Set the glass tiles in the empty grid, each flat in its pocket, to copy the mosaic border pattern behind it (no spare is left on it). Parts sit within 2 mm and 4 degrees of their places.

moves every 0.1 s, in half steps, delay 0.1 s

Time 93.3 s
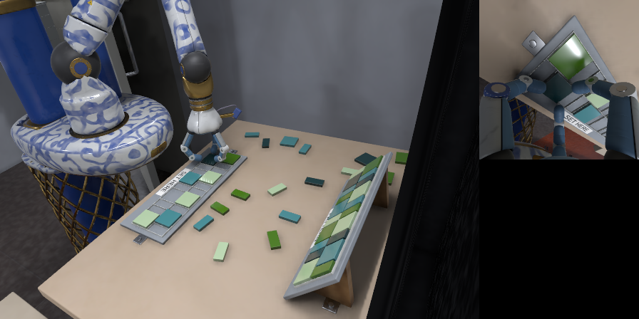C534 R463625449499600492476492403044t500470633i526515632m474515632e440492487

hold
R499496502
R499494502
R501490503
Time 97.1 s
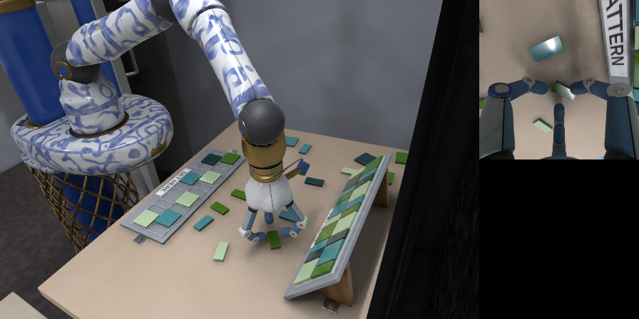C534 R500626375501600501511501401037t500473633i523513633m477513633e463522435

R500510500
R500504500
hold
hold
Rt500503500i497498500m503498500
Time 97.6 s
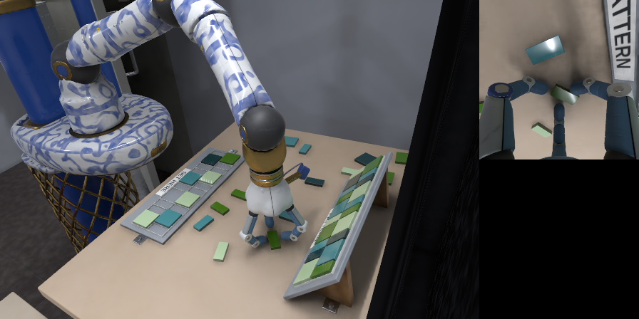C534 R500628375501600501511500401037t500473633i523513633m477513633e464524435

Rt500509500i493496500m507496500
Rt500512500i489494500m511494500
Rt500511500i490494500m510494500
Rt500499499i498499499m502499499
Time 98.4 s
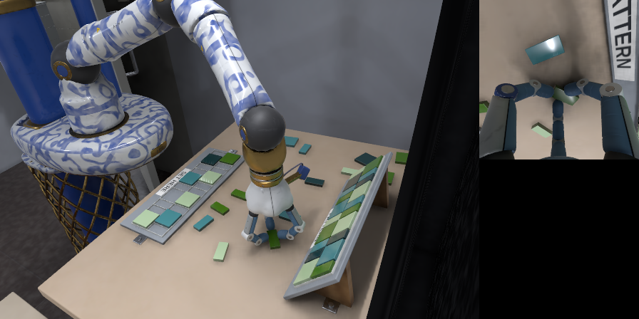C534 R500628375501600501511500401020t500482631i517508632m483507633e464524435

hold
Rm507499496
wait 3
R493492503
R484486506500496500500
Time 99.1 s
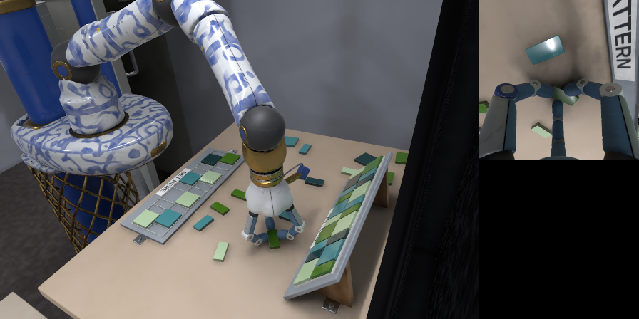C534 R500628375501600501511501401020t500482631i517507632m483507633e464524435

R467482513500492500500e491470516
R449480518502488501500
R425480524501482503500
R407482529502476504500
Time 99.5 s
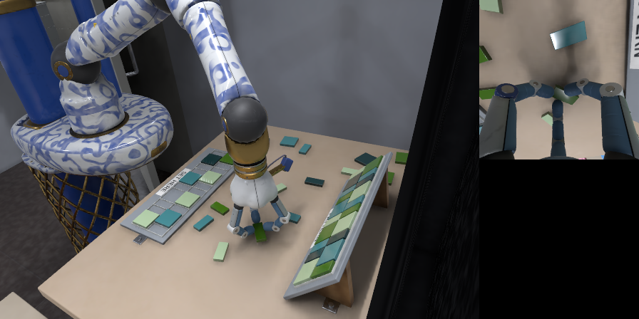C534 R491624378501600501518501402020t500483631i517507632m483507632e462517438

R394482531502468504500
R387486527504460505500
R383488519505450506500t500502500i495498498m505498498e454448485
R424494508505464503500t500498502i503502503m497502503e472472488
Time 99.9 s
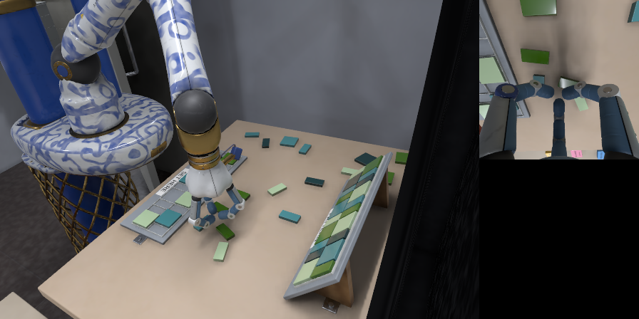C534 R468621384499600502543502410012t500483631i511507629m489506629e452503438

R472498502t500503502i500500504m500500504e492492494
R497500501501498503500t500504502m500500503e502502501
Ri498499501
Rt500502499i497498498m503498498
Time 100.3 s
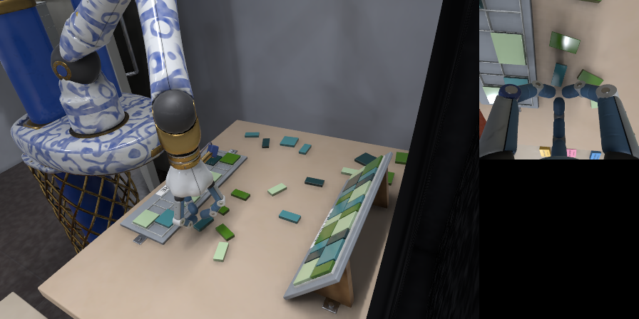C534 R462621385498600503553504415011t500486633i511507633m489506633e449499437

R500498500500500500500i497498498
R506490499t500496499i502501499m498501499
R514484497498498499500t500489501i510506501m490506501
R533486494498494496500t500487501i514508502m486508502
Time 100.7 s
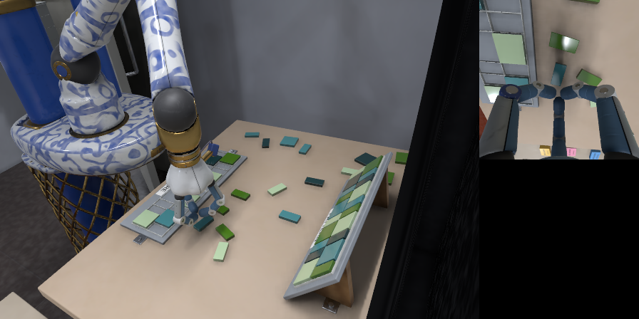C534 R462619385498600503553504415010t500485632i510506631m490506631e448499437

R547496491498492496500i511506501
R547514491498492496500t500495500
R539526493498494496500
R522524496i501501500
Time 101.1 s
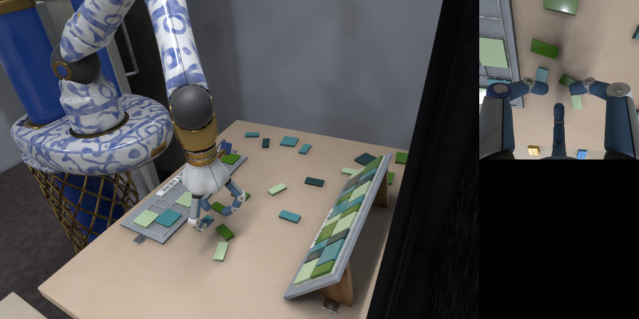C534 R471620383500600501558501418037t500473633i523513633m477513633e450500438

R508518498499498497500
R503512499
hold
hold
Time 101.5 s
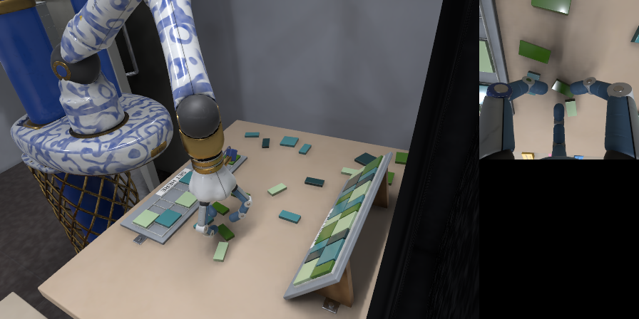C534 R474624383501600501559500419038t500473633i523514633m477513633e452503436

hold
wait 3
R498510499500502500500
R498518499
R501522498
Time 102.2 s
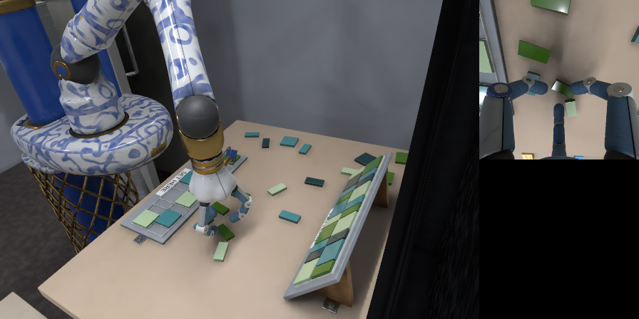C534 R473624383502600501558500419038t500473633i523514633m477513633e452504435

R501520498
R500512500
hold
hold
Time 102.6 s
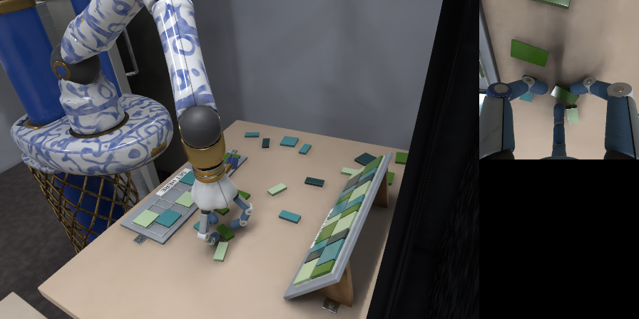C534 R474628382501600501558500418038t500473633i523514633m477513633e453506434

hold
Rt500504500i498498500m503498500
Rt500509500i493496500m508496500
Rt500512500i490494500m511494500
Rt500510500i489494500m510494500
